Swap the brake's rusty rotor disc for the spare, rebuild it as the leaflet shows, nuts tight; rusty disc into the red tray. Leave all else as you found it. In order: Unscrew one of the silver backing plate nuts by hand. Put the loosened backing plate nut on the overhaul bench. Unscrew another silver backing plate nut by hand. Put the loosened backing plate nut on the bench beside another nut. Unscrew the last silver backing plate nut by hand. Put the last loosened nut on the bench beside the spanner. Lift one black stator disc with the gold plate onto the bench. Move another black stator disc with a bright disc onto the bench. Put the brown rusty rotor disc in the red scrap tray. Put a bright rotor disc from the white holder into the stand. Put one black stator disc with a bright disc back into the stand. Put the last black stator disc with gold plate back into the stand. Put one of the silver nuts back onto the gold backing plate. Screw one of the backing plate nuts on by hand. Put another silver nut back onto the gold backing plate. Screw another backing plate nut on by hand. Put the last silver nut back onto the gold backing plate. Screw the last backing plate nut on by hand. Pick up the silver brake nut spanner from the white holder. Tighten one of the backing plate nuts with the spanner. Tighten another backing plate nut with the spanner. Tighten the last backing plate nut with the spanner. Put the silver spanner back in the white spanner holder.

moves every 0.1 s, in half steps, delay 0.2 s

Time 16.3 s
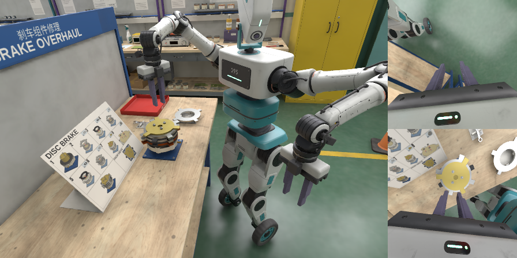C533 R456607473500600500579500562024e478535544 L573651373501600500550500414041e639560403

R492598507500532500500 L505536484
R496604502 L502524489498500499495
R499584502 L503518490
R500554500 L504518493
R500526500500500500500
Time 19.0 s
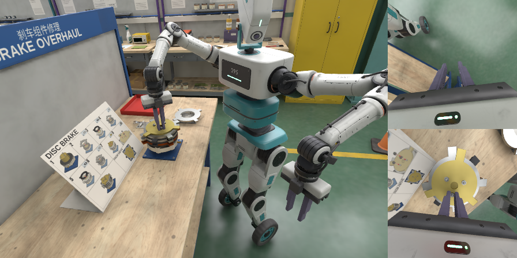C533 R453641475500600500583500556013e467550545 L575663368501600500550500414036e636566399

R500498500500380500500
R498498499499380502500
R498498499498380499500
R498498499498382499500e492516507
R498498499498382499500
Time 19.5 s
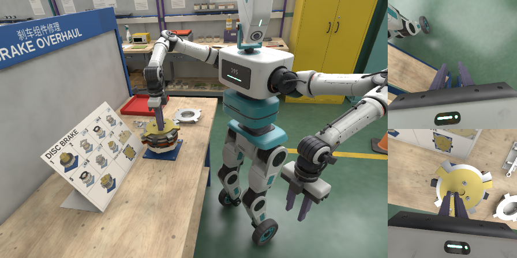C533 R454641475500600501485499599012e463558548 L575663368501600500550500414036e636566399

R498500499499380502500
R498500499499380502500
R498500499498380499500
R498500499498380499500e494514503
R498500499500380500500
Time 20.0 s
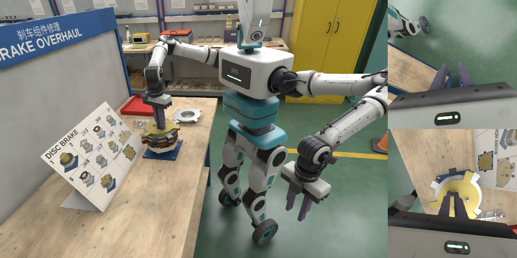C533 R453640475500600500405499530013e461563549 L575663368501600500550500414036e636566399

R499500497500380500500
R499500497500380500500
R501500498500380500500 L500500500
R501500498500380500500e498508503
R501500498498380499500
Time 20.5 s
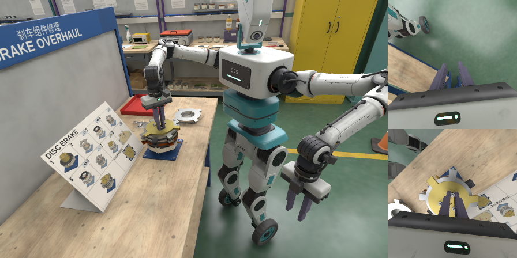C533 R453640475500600500424500435012e459566550 L575663368501600500550499414036e636566399

R500500500500380500500
R500498500500380500500
R500498500500380500500
R500498500500380500500
R500498500500390500510e499504497
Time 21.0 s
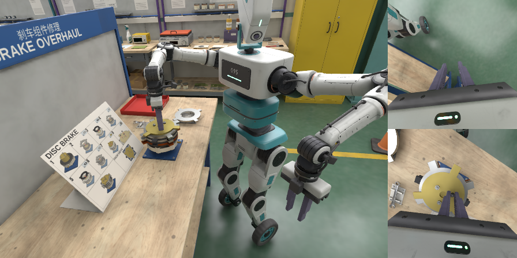C533 R453640475500600500526500403012e458570550 L575663368501600500550500414036e636566399

R500500500500430500508
hold
hold
hold
hold
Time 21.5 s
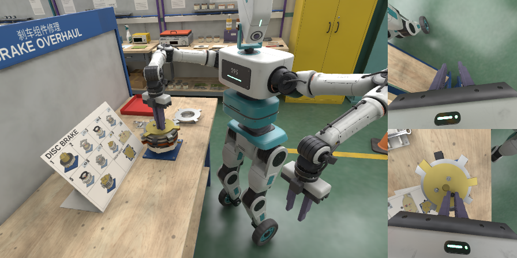C533 R453640475500600500585500448020e458572550 L575663368501600500550499414036e636566399

R500500500500508500500
R500500500500548500500
R500500500500592500500
R502500501500612500500
R502500501500616500500e504484498
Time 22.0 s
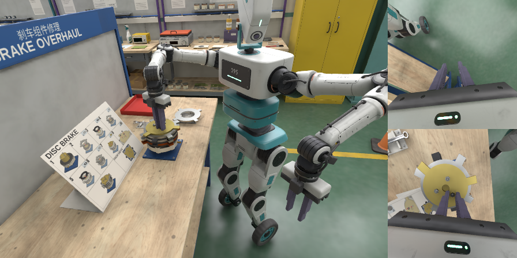C533 R453640475500600500576500435020e458571550 L575663368501600500550499414036e636566399

R500500500500616500500
R499498497500616500500
R500500500498616499500
R500500500498616499500
R500500500500616500500e505482499
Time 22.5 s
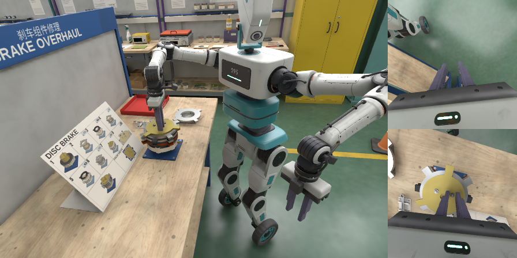C533 R453640475500600500480500402020e459568550 L575663368501600500550499414036e636566399

R500500500500616500500
R500500500500616500500
R500500500500616500500
R500500500500616500500e507480495
R500500500500618500500
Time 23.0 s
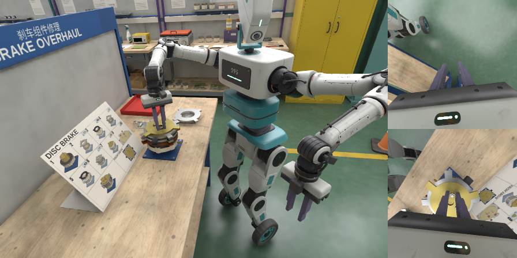C533 R453640475500600500404500472020e460565550 L575663368501600500550500414036e636566399

R500500500500618500500
R500498500500616500500
R500500500500616500500
R500500500500616500500e510478494
R500500500500616500500
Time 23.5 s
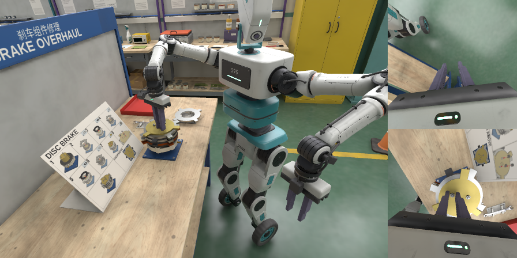C533 R453640475500600500431500573020e462560548 L575663368501600500550499414036e636566399

R500498500500616500500
R500500500500616500500
R500500500500616500500e515474490
R503500499500616500500
R500500500500608500480
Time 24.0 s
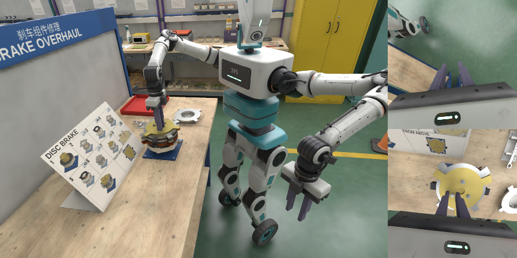C533 R453640475500600500533500594020e464555547 L575663368501600500550499414036e636566399

R500500500500568500500
R500500500
hold
hold
hold
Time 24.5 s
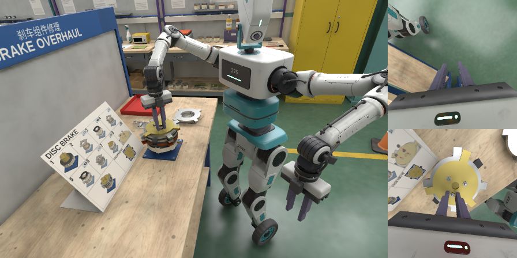C533 R453640475500600500588500548015e467550545 L575663368501600500550499414036e636566399

R500500500500492500500
R500500500500452500500
R500500500500408500500
R500500500500388500500
R500500500500384500500
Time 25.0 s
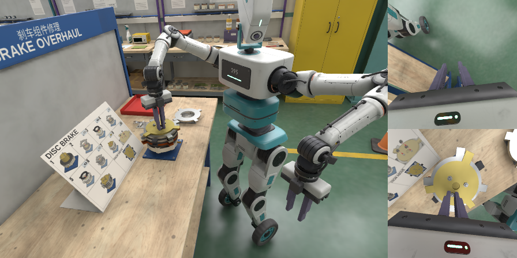C533 R454640475500600500580500561012e467551546 L575663368501600500550500414036e636566399

R498500499500384500500
R498500499500384500500e491518504
R498500499500384500500
R498500499500384500500
R498500499500384500500
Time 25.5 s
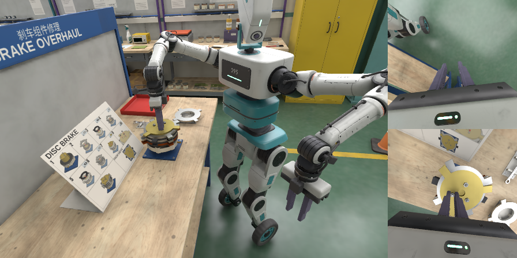C533 R454640475500600500485500599012e463557548 L575663368501600500550499414036e636566399

R498500499498384499500
R498500499498384499500e494512506
R498500499498384499500
R498500499499384502500
R499500497500384500500
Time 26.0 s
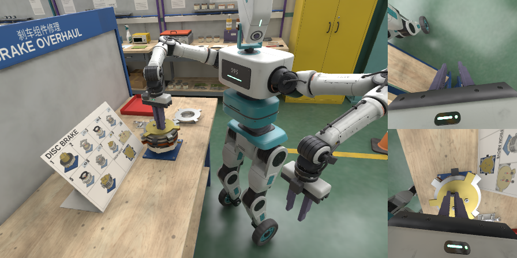C533 R453640475500600500402500522013e461563549 L575663368501600500550499414036e636566399

R499500497500384500500
R499500497498384499500
R501500498498384499500e497508505
R501500498500384500500
R501500498500382500500
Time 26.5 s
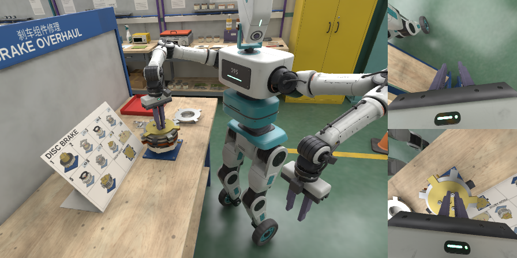C533 R453640475500600500427500431013e459567550 L575663368501600500550500414036e636566399

R501500498500382500500
R500500500498384499500
R500500500498384499500
R500500500500384500500e498508499
R500500500500392500510
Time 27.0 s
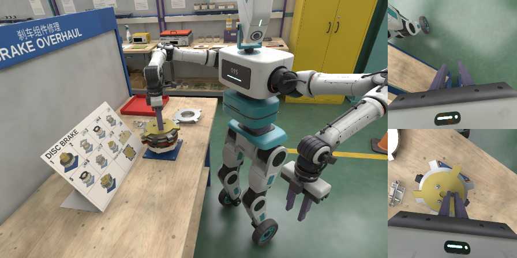C533 R453640475500600500528500404013e458570550 L575663368501600500550500414036e636566399

R500500500500432500508
hold
R500500500500496500500
hold
hold
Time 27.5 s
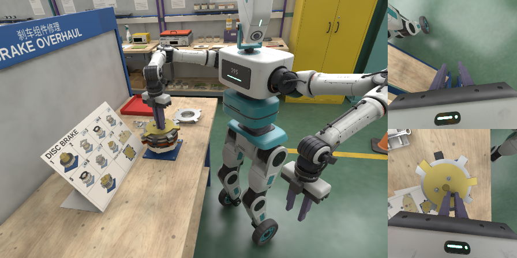C533 R453640475500600500585499448016e458572550 L575663368501600500550499414036e636566399

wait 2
R500500500502548501500
R500500500502598501500
R500500500500616500500e503484502
R500500500500616500500
R500498500500616500500
